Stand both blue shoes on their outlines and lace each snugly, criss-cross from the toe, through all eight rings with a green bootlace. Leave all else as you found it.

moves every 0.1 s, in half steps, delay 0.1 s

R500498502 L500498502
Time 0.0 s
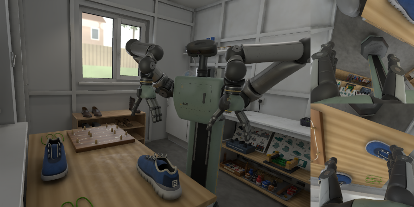C510 R490551460500600501580501440126t500425645i523574647m500574647r477574647e467464532 L572552421499600501420499560126t500576645i523426647m500426647r477426647e646470432

R500494502 L500494502
R501484504e500486498 L500482502e496484499
R501468504e498470498 L501468504e496468499
R499456504e500460498 L501456504e496458499
R499446504e504456499 L501446504e496454501
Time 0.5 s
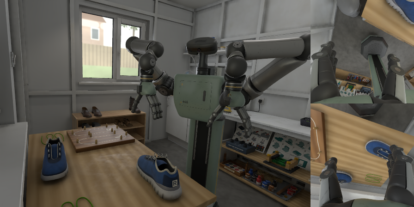C510 R490544461500600501580501440126t500425645i523574647m500574647r477574647e467459532 L572545421499600501420499560126t500576645i523426647m500426647r477426647e647464433

R500450502e504456497 L498450502e496456501
R500454502e502458498 L498454502e496456499
R500460502e499460496 L500458502e496458499
R500458502e500460498 L500456502e498458498
R500460502e499462496 L501460504e498460498
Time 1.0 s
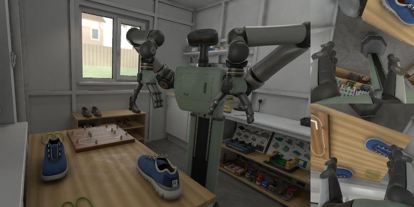C510 R490532460500600501580501440126t500425645i523574647m500574647r477574647e467447532 L572533421499600501420499560126t500576645i523426647m500426647r477426647e646452433

R500460502e499462496 L501460504e497460496
R501460504e500460498 L501458504e495458497
R501460504e500460498 L500460502e495458497
R499470504e497466494 L500470502e495462495
R498484502e497480494 L499484504e495478495
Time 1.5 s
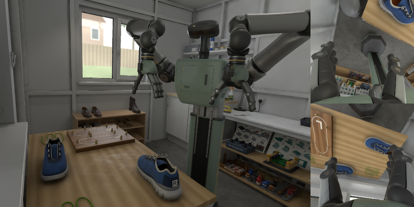C510 R490522461500600501580501440126t500425645i523574647m500574647r477574647e467436532 L572523421499600501420499560126t500576645i523426647m500426647r477426647e646441432

hold
L500498502
hold
hold
hold
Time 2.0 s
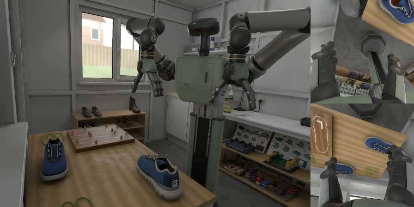C510 R490522460500600501580501440126t500425645i523574647m500574647r477574647e467435532 L572522421499600501420499560126t500576645i523426647m500426647r477426647e647440432

R501498504 B505503504
B517509514
B529515524
B535518529
B533518528
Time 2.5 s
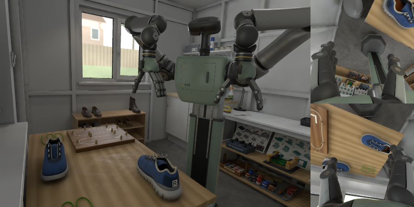C510 R493522444500600501584500445126t500425645i523574647m500574647r477574647e466435513 L578522409499600500416499555126t500576645i523426647m500426647r477426647e651440425

B524513520
hold
hold
hold
hold
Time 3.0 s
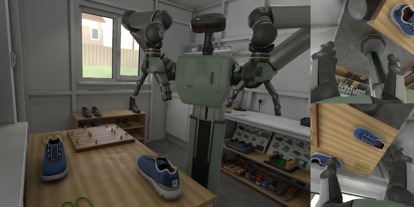C510 R496521436500600500585500448126t500425645i523574647m500574647r477574647e465435504 L582521404499600500415499552126t500576645i523426647m500426647r477426647e655440421

hold
hold
hold
hold
hold
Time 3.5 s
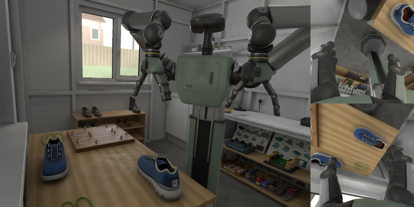C510 R496522433500600501585501448126t500425645i523574647m500574647r477574647e466435502 L582523402499600501415499552126t500576645i523426647m500426647r477426647e654440421

hold
R486504502500496500500t500502500i500498500m500498500r500498500
R470512501500492500500t500505500i500495500m500495500r500495500
R446520506500484500500t500508500i500491500m500491500r500491500
R423526512500478500500t500510500i500490500m500490500r500490500
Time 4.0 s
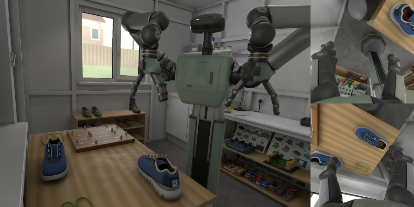C510 R489524434500600501589501454122t500429645i523569647m500569647r477569647e463437504 L582522402499600501415499552126t500576645i523426647m500426647r477426647e654440421

R403532515500472500500t500510500i500489500m500489500r500489500
R393538515498470500500t500508500i500496500m500496500r500496500e469518522
R393540513498470500500t500505499i500496499m500496499r500496499e473518519
R390538512500468500500t500499500e472524513
R390538512500468500500t500500499i500498500m500498500r500498500e465538508
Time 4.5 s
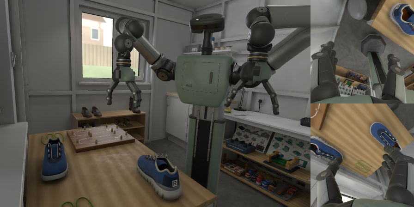C510 R461534437501600501598500480102t500439645i523558647m500558647r477558647e455442510 L582522402499600501415499552126t500576645i523426647m500426647r477426647e654440421

R391540514498468502500t500499500e469538506
R393540513498468502500t500504501i500498501m500498501r500498501e468542504
R393538513498468500500t500501500i500500499m500499500r500499500e473542497
R391538514500468500500t500502500i500499500e474546492
R393538513500468502500i500501500m500501500r500501500e481544485
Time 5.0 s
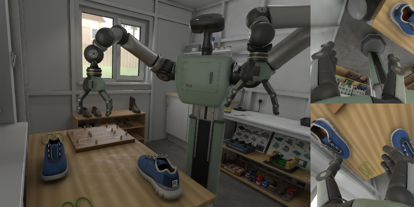C510 R432545440501600500600499510099t500440646i523557646m500557647r477557647e446453512 L581522402499600501415499552126t500576645i523426647m500426647r477426647e654440421

R391540514498468502500e482548481
R395538513498468502500m500501500r500501500e485550474
R397538513498468502500e490554465
R399544512498470502500e494562454
R414554509500476502500e499568451
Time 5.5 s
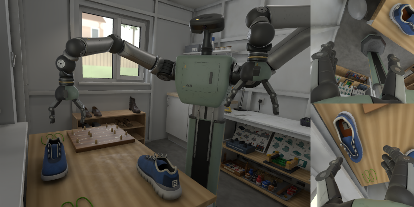C510 R402557443501600500592499538100t500440645i523558647m500558647r477558647e442468504 L581522403499600500415499552126t500576645i523426647m500426647r477426647e654441421

R434558508500484502500e502572453
R458550505498490502500
R478534504
R494514503
hold
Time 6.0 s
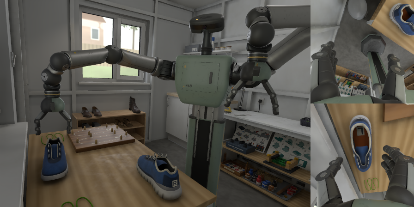C510 R391568444500600500589500546100t500440645i523558647m500558647r477558647e442479498 L581522402499600501415499552126t500576645i523426647m500426647r477426647e655440421

R504498501500500500500
R502498502
hold
hold
hold
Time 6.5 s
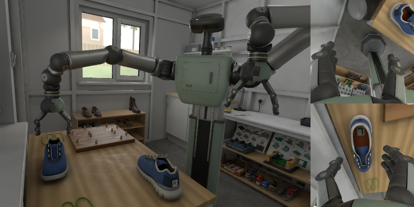C510 R391568444500600500589500546100t500440645i523558647m500558647r477558647e442479498 L581522402499600501415499552126t500576645i523426647m500426647r477426647e654440421

hold
R505496503
R507496503
R505496503
hold
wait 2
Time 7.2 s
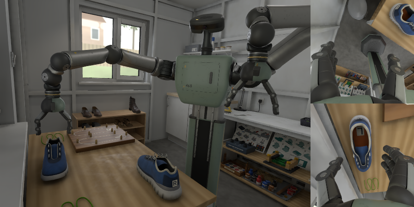C510 R391568444500600500589500546100t500440645i523558647m500558647r477558647e442479498 L581522402499600501415499552126t500576645i523426647m500426647r477426647e654440421

R504512499t500503500i500498500m500498500r500498500
R504528497t500505500i500496500m500496500r500496500
R503546495e506540479
R505558493500498502500i500496500m500496500r500496500e506552479
R503564495i500496500m500496500r500496500
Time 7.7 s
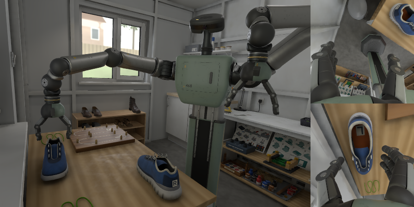C510 R392577442500600500589500546092t500444645i523555647m500554647r477554647e443486496 L581522402499600501415499552126t500576645i523426647m500426647r477426647e654440421

R502556498t500502500i500495500m500496500r500496500
R502550502e509550482
R503546504t500503500i500498500e509548482
R503540504t500501500e512538486
R502530502t500507500i500496500m500496500r500496500e508524486
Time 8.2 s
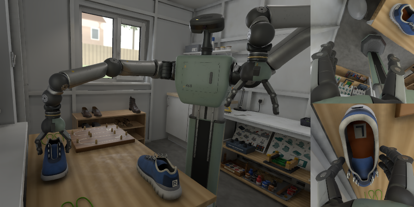C510 R392591442500600500589500546086t500446645i523550647m500551647r477551647e444497493 L581522402499600501415499552126t500576645i523426647m500426647r477426647e654440421

R503516504t500501500i500499500m500499500r500499500
Rt500503500i500498500m500498500r500498500
Rt500499500i500502500m500501500r500501500
Rt500500499i500499500m500499500r500498500
Rt500504500i500495500m500495500r500495500
Rt500507500i500491500m500492500r500491500
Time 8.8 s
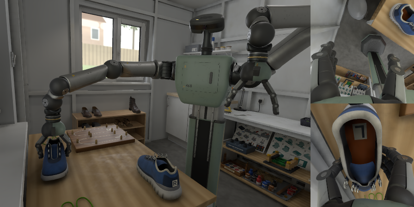C510 R392594442500600500589500547081t500449645i523548647m500548647r477549647e444498493 L581522402499600501415499552126t500576645i523426647m500426647r477426647e654440421

Rt500510500i500489500m500495500r500501500
R502496502t500510500i500502500m500502500r500502500
Rt500508500i500497500m500496500r500495500
Rt500518498i500491499m500489499r500488499
Rt500525496i500482498m500482498r500482499
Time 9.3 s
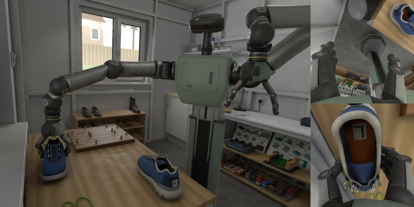C510 R392594442500600500589500547072t500455645i523544647m500545647r477546646e444498492 L581522402499600501415499552126t500576645i523426647m500426647r477426647e654440421

Rr500485499
Rt500528494i500482498m500482498r500483499
Rt500528494
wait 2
R505482503
R505462503500502500500
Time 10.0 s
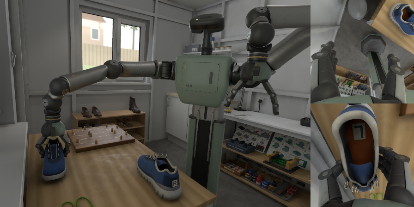C510 R392593442500600500589500547065t500458645i523540646m500541646r477542647e444497493 L581522402499600501415499552126t500576645i523426647m500426647r477426647e654440421

R503428504
R504400501500502500500
R504382501500504500500
R507380503500504500500
R507376503500504500500
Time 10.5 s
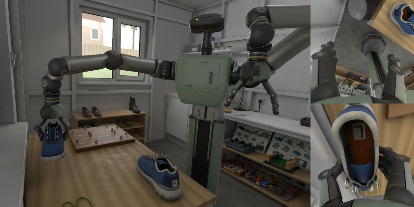C510 R392568441500600500590500544065t500458645i523540646m500541646r477542647e443482495 L581522402499600501415499552126t500576645i523426647m500426647r477426647e655440421

R511382502500506500500e522440488
R529412501500510498500e512444508
R551442501500516498500e497450531
R577470500500524500500e487454551
R601488498500530500500e486462557
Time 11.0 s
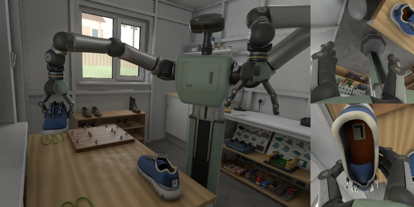C510 R401547441500600500595500532065t500458645i523540646m500541646r477542647e444467502 L581522402499600501415499552126t500576645i523426647m500426647r477426647e654440421

R617494497500532500500e490468548
R621496496500534500500e497474531
R615498494500534498500e501484518
R597498495500528498500e503490506
R573496497500520498500e508484499
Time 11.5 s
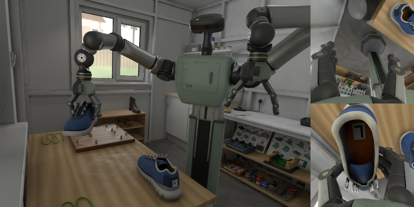C510 R431547440499600500600501503065t500458645i523540646m500541646r477542647e442460512 L581522402499600501415499552126t500576645i523426647m500426647r477426647e654440421

R545496500500514498500e508486497
R521496502
hold
R500498502
hold
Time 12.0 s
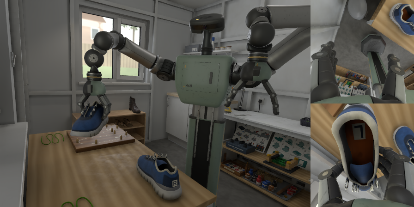C510 R437547440500600500600500496065t500458645i523540646m500541646r477542647e443458512 L581522402499600501415499552126t500576645i523426647m500426647r477426647e654440421

hold
hold
B499496496
B496485483
B491469466
B486456451
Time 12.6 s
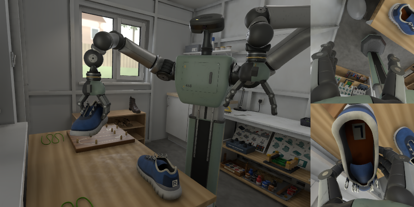C510 R433547446499600501600501493065t500458645i523540646m500541646r477542647e438458524 L576523404498600501416498555126t500576645i523426647m500426647r477426647e645440422

B484450445
B484452446
B487460456
B491474471
B496489486
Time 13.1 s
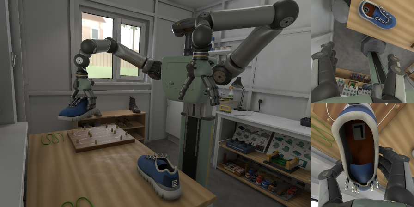C510 R403548497501600500597499475065t500458645i523540646m500541646r477542647e426458566 L536521430500600500428500569126t500576645i523426647m500426647r477426647e612441431

B499490487
B500477474
B498460458
B496449448
B495447447
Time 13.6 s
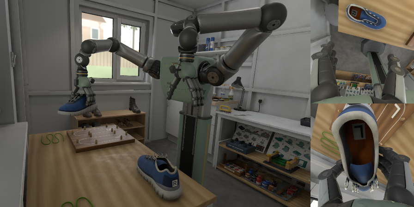C510 R392547519500600501594501466065t500458645i523540646m500541646r477542647e419459593 L518523438499600502435498576126t500576645i523426647m500426647r477426647e587440437

B496451450
B497464463
B498483481
hold
hold
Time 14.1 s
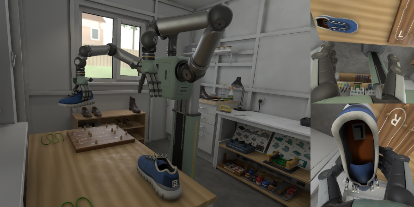C510 R377548560501600500588499453065t500458645i523540646m500541646r477542647e415458621 L490522463500600500446500584126t500576645i523426647m500426647r477426647e566441446

hold
hold
hold
hold
hold
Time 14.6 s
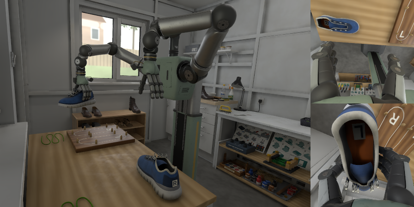C510 R377548559500600500588500453065t500458645i523540646m500541646r477542647e415458621 L491522462500600501446499584126t500576645i523426647m500426647r477426647e565440446

hold
hold
R504496499
R513500494500502500500
R525506483500506500500
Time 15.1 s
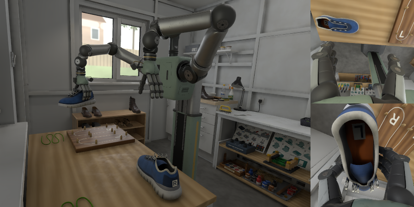C510 R378547558500600500588500453065t500458645i523540646m500541646r477542647e415458620 L492522461500600501446499584126t500576645i523426647m500426647r477426647e565440446

R548514463500514500500
R569520445498518502500
R584524434498520502500
R591526429500524500500e494510446
R592528426500524500500e497510436
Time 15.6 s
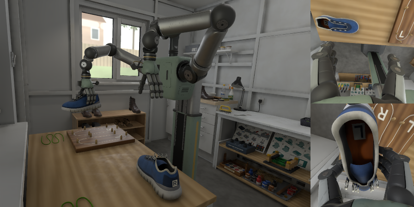C510 R394553545499600500580501440065t500458645i523540646m500541646r477542647e413461612 L491522461500600501446499584126t500576645i523426647m500426647r477426647e565440446

R590528427498524500500e498514433
R591528429498524500500e501520427
R591528431500524498500e505520424
R593530428500524498500e509524417
R585532432498522500500e514524418
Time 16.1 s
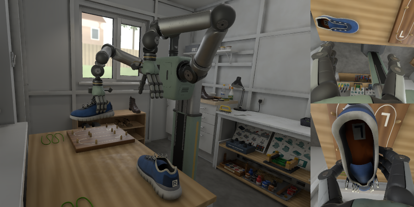C510 R419562525500600501565501424065t500458645i523540646m500541646r477542647e414466592 L492522461500600501446499584126t500576645i523426647m500426647r477426647e565440446

R570540447498518500500
R545544467498512500500
R520542486498506500500
R504534499
R499518504
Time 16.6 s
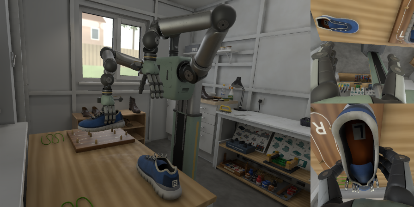C510 R432574514500600500555500417065t500458645i523540646m500541646r477542647e416474580 L492522461500600501446499584126t500576645i523426647m500426647r477426647e565440446

R501504504500500500500
hold
hold
hold
R499496504
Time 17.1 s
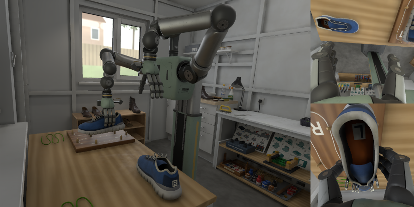C510 R432575514500600500555500417065t500458645i523540646m500541646r477542647e416474580 L492522461499600501446499584126t500576645i523426647m500426647r477426647e565440446

R497496507
R497496507
hold
hold
R505504503500502500500
R507514505
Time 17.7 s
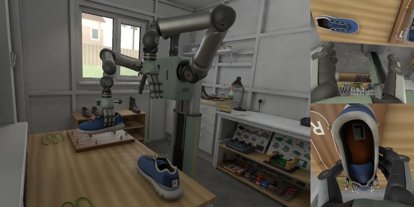C510 R432575514500600500555500416065t500458645i523540646m500541646r477542647e415475580 L492522461500600501446499584126t500576645i523426647m500426647r477426647e565440446

R507520507500502500500
R505522505498502502500
R505524503
R502526502
R500522502500500500500
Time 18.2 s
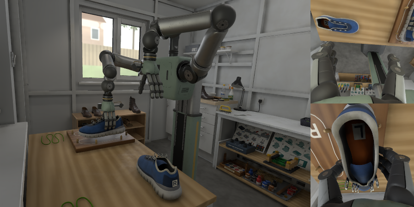C510 R433582515499600500554500416065t500458645i523540646m500541646r477542647e415479579 L492522461500600501446499584126t500576645i523426647m500426647r477426647e565440446

R501518504
R501508504
hold
R500496502
hold
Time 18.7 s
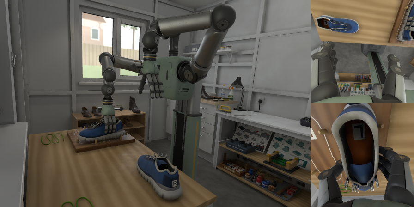C510 R433586515499600500554501416065t500458645i523540646m500541646r477542647e415481579 L492522461500600501446499584126t500576645i523426647m500426647r477426647e565440446

hold
R500498502
R500502502
R500504502
R500506502
R500506502
R503504504
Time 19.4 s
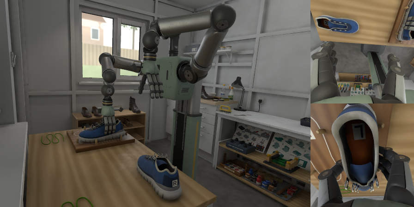C510 R433588515499600500554501416065t500458645i523540646m500541646r477542647e415482578 L492522461500600501446499584126t500576645i523426647m500426647r477426647e565440446

R502504502
R500496502
hold
hold
hold
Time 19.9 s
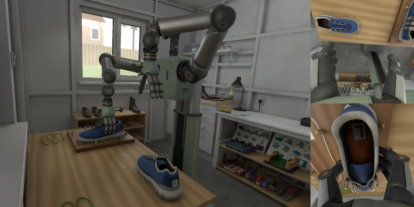C510 R433588515499600500554500416065t500458645i523540646m500541646r477542647e415482578 L492522461500600501446499584126t500576645i523426647m500426647r477426647e565440446

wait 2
R501500504t500514498i500492499m500492499r500492499
Rt500501500i500499500m500499500r500499500
Rt500499500i500501500m500501500r500501500
hold
Rt500501500i500501500m500501500r500501500
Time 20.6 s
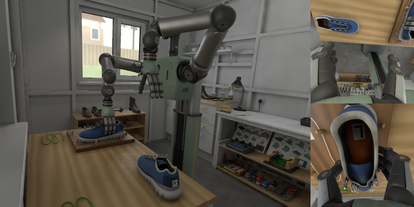C510 R433588515499600500554500416070t500455645i523542646m500542646r477544647e415483579 L492522461500600501446499584126t500576645i523426647m500426647r477426647e565440446

Rt500501500i500501500m500501500r500501500
Rt500498500i500504500m500504500r500504500
Rt500494500i500509500m500508500r500508500
Rt500491500i500512500m500511500r500511500
Rt500491500i500507500m500507500r500507500
Rt500496500m500503500r500501500
Ri500499500m500499500
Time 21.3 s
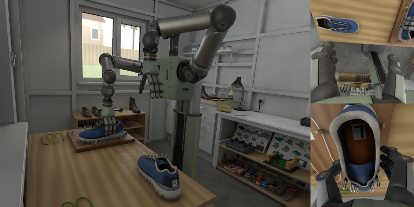C510 R433588515499600500554501416089t500446645i523553647m500553647r477554647e415483578 L492522461500600501446499584126t500576645i523426647m500426647r477426647e565440446

Rt500501500m500499500
hold
R500490502
R502478502
R503456504
R501430504
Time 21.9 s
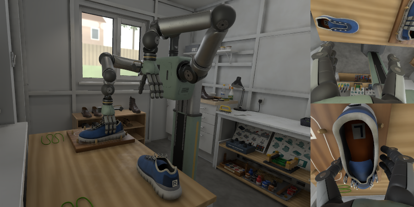C510 R433583515499600500554501416088t500446645i523552647m500552646r477553647e415480579 L492522461500600501446499584126t500576645i523426647m500426647r477426647e565440446

R500412502e507446515
R501406504e516426511
R503418504e518430511
R502440502e514454508
R500468502e507482503
